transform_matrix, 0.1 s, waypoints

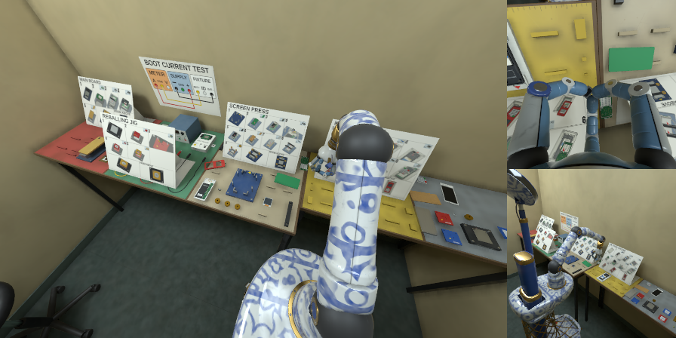R 575 19 111, -11 16 -98, 61 79 5, 10, tips 0 -16 133, 9 5 130, -11 8 133. Base. Camera 14 172 725, 62 17 -77, 27 -96 0
matrix: -0.788 0.605 -0.115 0.575 0.588 0.794 0.155 0.019 0.185 0.055 -0.981 0.111; gripper: 0.010; thumb: 0.000 -0.016 0.133; index: 0.009 0.005 0.130; middle: -0.011 0.008 0.133
base: 0.000 0.000 0.000

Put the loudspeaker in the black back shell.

matrix: -0.670 0.739 -0.064 0.574 0.732 0.673 0.107 -0.035 0.123 0.025 -0.992 0.085; gripper: 0.000; thumb: 0.000 -0.012 0.130; middle: -0.009 0.003 0.130
